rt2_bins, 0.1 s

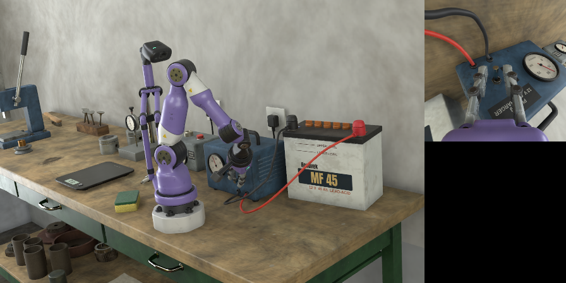R 187 51 81, 0 64 -77, -56 63 53, 24. Camera -143 -1488 652, 17 95 -27, 97 -20 -11

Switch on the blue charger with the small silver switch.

0 128 130 126 128 128 129 232
